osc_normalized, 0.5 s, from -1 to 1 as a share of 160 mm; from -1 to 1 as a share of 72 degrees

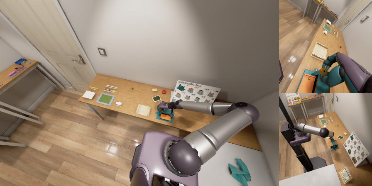R 437 71 936, -1 -1 -100, 21 98 -1, 20, tips 14 28 124, 24 63 125, 6 63 125, -10 42 56, -22 42 51. Base. Camera 10 171 1825, 53 16 -83, 28 -96 0

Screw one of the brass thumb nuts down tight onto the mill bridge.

[0.006, 0.003, 0.004, -0.002, -0.002, -0.822, 0.88, 0.004, -0.030, 0.009, 0.000, 0.020, 0.013, 0.001, 0.023, 0.006, 0.000, 0.000, 0.000, 0.000, 0.000, 0.000, 0.000, 0.000, 0.000]
